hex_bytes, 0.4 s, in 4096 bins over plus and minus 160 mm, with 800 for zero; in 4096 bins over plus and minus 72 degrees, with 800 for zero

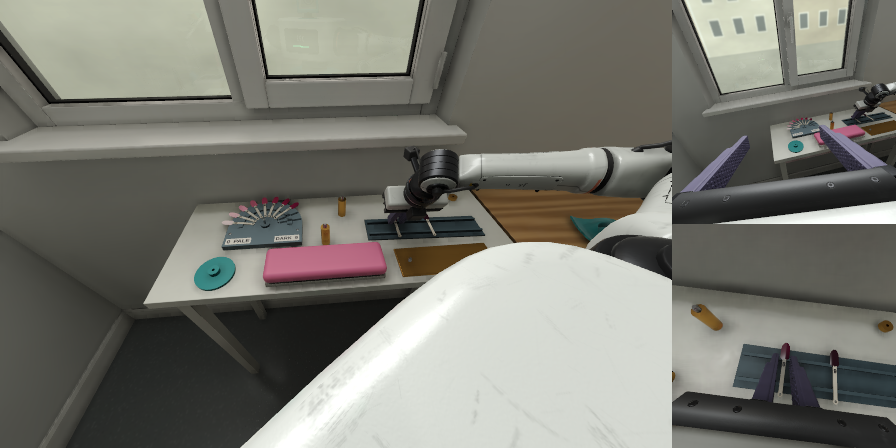R 170 437 459, -2 88 47, 100 0 5, 20. L -347 101 -34, 5 33 94, 100 -2 -4, 128. Base. Head -40 45. Camera 468, 0 71 71, 100 0 0

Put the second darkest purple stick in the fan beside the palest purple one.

7F97FE80A800800800FFF800800800800800800000800800800800800
